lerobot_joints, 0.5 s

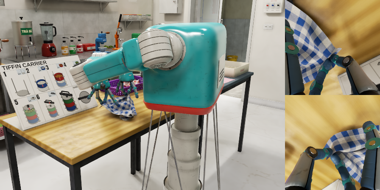R joints 78 59 -90 118 81 -71 5, 385 -219 63, 0 -1 -100, 32 95 -1, 0, tips 0 -9 121, 75 0 122, 0 4 119, -75 0 122. L joints 72 7 -64 73 -114 93 155, 437 -47 59, 0 -1 -100, 16 99 -1, 0, tips 0 3 123, 92 0 112, 0 -10 124, -91 0 113. Torso joints 427. Base. Camera -223 1017 469, 37 -88 -29, -92 -39 0
{"right_j1.pos": 77.9, "right_j2.pos": 59.4, "right_j3.pos": -89.5, "right_j4.pos": 118.4, "right_j5.pos": 80.7, "right_j6.pos": -70.9, "right_j7.pos": 4.8, "right_grip.pos": 0, "right_thumb_x.pos": 0.0, "right_thumb_y.pos": -8.7, "right_thumb_z.pos": 121.0, "right_index_x.pos": 75.4, "right_index_y.pos": 0.0, "right_index_z.pos": 121.7, "right_middle_x.pos": 0.0, "right_middle_y.pos": 3.9, "right_middle_z.pos": 118.9, "right_ring_x.pos": -75.4, "right_ring_y.pos": 0.0, "right_ring_z.pos": 121.7, "left_j1.pos": 71.6, "left_j2.pos": 7.0, "left_j3.pos": -63.6, "left_j4.pos": 73.0, "left_j5.pos": -114.4, "left_j6.pos": 93.3, "left_j7.pos": 155.4, "left_grip.pos": 0, "left_thumb_x.pos": 0.0, "left_thumb_y.pos": 3.4, "left_thumb_z.pos": 123.4, "left_index_x.pos": 91.7, "left_index_y.pos": 0.0, "left_index_z.pos": 112.5, "left_middle_x.pos": 0.0, "left_middle_y.pos": -9.5, "left_middle_z.pos": 123.8, "left_ring_x.pos": -91.2, "left_ring_y.pos": 0.0, "left_ring_z.pos": 112.9, "t1.pos": 426.7, "forward.pos": 0.0, "left.pos": 0.0, "turn_left.pos": 0.0}

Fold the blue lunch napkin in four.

{"right_j1.pos": 78.2, "right_j2.pos": 59.1, "right_j3.pos": -89.3, "right_j4.pos": 118.2, "right_j5.pos": 81.1, "right_j6.pos": -71.1, "right_j7.pos": 4.8, "right_grip.pos": 0, "right_thumb_x.pos": 0.0, "right_thumb_y.pos": 0.2, "right_thumb_z.pos": 115.6, "right_index_x.pos": 75.2, "right_index_y.pos": 0.0, "right_index_z.pos": 121.8, "right_middle_x.pos": 0.0, "right_middle_y.pos": -6.6, "right_middle_z.pos": 112.3, "right_ring_x.pos": -75.1, "right_ring_y.pos": 0.0, "right_ring_z.pos": 121.8, "left_j1.pos": 71.8, "left_j2.pos": 7.3, "left_j3.pos": -63.4, "left_j4.pos": 73.1, "left_j5.pos": -114.1, "left_j6.pos": 93.6, "left_j7.pos": 155.2, "left_grip.pos": 0, "left_thumb_x.pos": 0.0, "left_thumb_y.pos": -11.5, "left_thumb_z.pos": 113.6, "left_index_x.pos": 80.9, "left_index_y.pos": 0.0, "left_index_z.pos": 118.6, "left_middle_x.pos": 0.0, "left_middle_y.pos": 13.1, "left_middle_z.pos": 109.9, "left_ring_x.pos": -85.0, "left_ring_y.pos": 0.0, "left_ring_z.pos": 117.7, "t1.pos": 426.6, "forward.pos": 0.0, "left.pos": 0.0, "turn_left.pos": 0.0}
